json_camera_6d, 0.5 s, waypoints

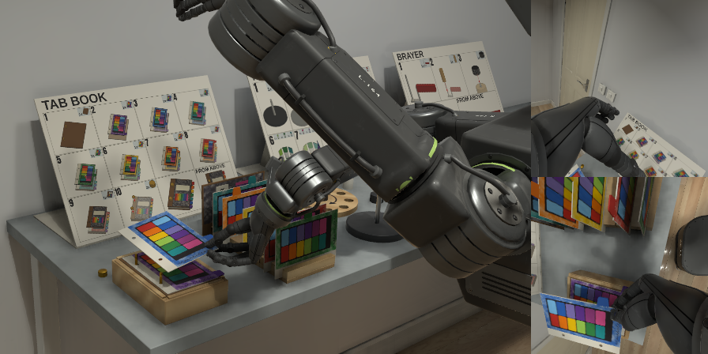R -89 116 1231, -97 22 9, 23 83 51, 0, tips 13 36 103, 18 44 106, 2 44 105, -10 36 101, -23 40 92. L -88 -284 1195, -17 20 96, 98 -2 18, 81, tips 13 10 103, 18 -89 104, 3 -90 105, -11 -90 102, -24 -88 86. Base. Camera 643, 4 -94 -35
{"right": {"position": [-0.089, 0.116, 1.231], "rotation": [-0.043, -0.520, 0.853, 0.233, 0.825, 0.515], "gripper": 0.000, "thumb": [0.013, 0.036, 0.103], "index": [0.018, 0.044, 0.106], "middle": [0.002, 0.044, 0.105], "ring": [-0.010, 0.036, 0.101], "little": [-0.023, 0.040, 0.092]}, "left": {"position": [-0.088, -0.284, 1.195], "rotation": [-0.057, -0.980, 0.193, 0.984, -0.022, 0.179], "gripper": 0.081, "thumb": [0.013, 0.010, 0.103], "index": [0.018, -0.089, 0.104], "middle": [0.003, -0.090, 0.105], "ring": [-0.011, -0.090, 0.102], "little": [-0.024, -0.088, 0.086]}, "base": [0.000, 0.000, 0.000]}

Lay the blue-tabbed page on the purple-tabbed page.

{"right": {"position": [-0.089, 0.119, 1.233], "rotation": [-0.038, -0.515, 0.856, 0.235, 0.828, 0.509], "gripper": 0.000, "thumb": [0.016, 0.065, 0.086], "index": [0.015, 0.021, 0.093], "middle": [0.004, 0.034, 0.099], "ring": [-0.010, 0.036, 0.101], "little": [-0.023, 0.040, 0.092]}, "left": {"position": [-0.088, -0.284, 1.194], "rotation": [-0.056, -0.980, 0.192, 0.984, -0.021, 0.179], "gripper": 0.081, "thumb": [0.013, 0.010, 0.103], "index": [0.018, -0.089, 0.104], "middle": [0.003, -0.090, 0.105], "ring": [-0.011, -0.090, 0.102], "little": [-0.024, -0.088, 0.086]}, "base": [0.000, 0.000, 0.000]}
